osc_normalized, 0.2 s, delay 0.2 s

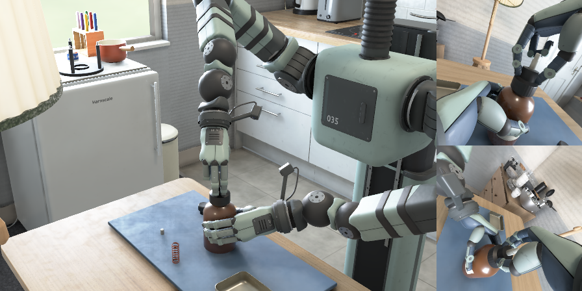R 478 -21 948, -1 1 -100, 65 76 0, 19, tips 12 24 104, 20 56 105, 5 56 105, -8 35 48. L 478 -21 873, 17 -92 -35, -98 -18 0, 60, tips 13 -5 105, 18 -78 105, 4 -78 106, -10 -77 102. Base. Camera 1004 659 1417, -56 -73 -40, -79 61 0

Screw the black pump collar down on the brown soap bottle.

[-0.001, 0.003, -0.001, -0.010, 0.014, -0.662, 0.90, 0.000, 0.000, 0.000, 0.000, 0.000, 0.000, 0.000, 0.000, 0.000, 0.000, 0.000, 0.000, 0.000, 0.003, 0.000, 0.000, 0.000, 0.000, -0.13, 0.000, 0.000, 0.000, 0.000, 0.000, 0.000, 0.000, 0.000, 0.000, 0.000, 0.000, 0.000, 0.000, 0.000, 0.000]
